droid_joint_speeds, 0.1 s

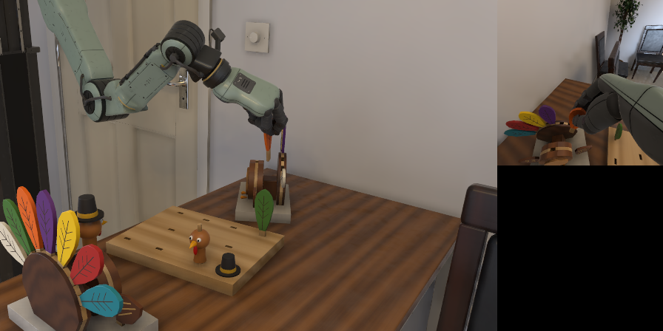R joints 31 36 88 40 -91 9, 727 -173 233, 13 60 -79, 97 -23 -2, 1, tips 19 44 148, 30 63 150, 7 65 149, -14 51 68. Torso joints 635. Camera 925 -1183 477, -22 92 -32, 97 24 4

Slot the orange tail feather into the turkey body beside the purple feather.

[0.00, 0.43, -0.83, 0.50, -0.05, -0.64, 1.00, 0.000, 0.000, 0.000, 0.000, 0.000, 0.000, 0.000, 0.000, 0.000, 0.000, 0.000, 0.000, 0.000]
